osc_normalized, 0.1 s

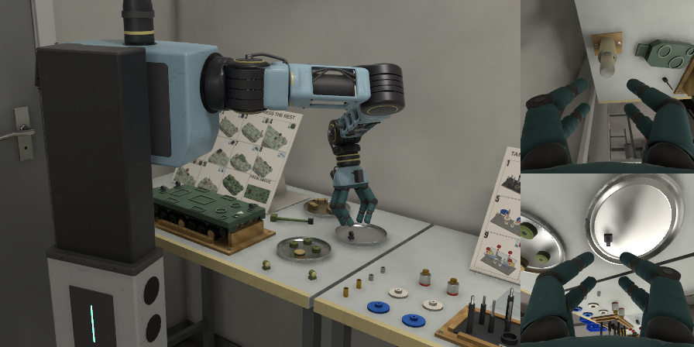R 411 -370 844, -21 -22 -95, 73 -68 -1, 31, tips 19 -24 131, 19 23 131, -19 23 131, -19 -23 131. L 531 365 938, -24 10 -97, -39 -92 0, 48, tips 19 32 131, 19 -32 131, -19 -32 131, -19 31 131. Base. Camera -1081 -774 1449, 87 39 -30, 41 -91 0

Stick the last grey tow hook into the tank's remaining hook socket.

[0.000, 0.000, 0.000, 0.000, 0.000, 0.000, 0.45, 0.000, 0.000, 0.000, 0.000, 0.000, 0.000, 0.000, 0.000, 0.000, 0.000, 0.000, 0.000, 0.000, 0.000, 0.000, 0.000, 0.000, 0.000, 0.14, 0.000, 0.000, 0.000, 0.000, 0.000, 0.000, 0.000, 0.000, 0.000, 0.000, 0.000, 0.000, 0.000, 0.000, 0.000]
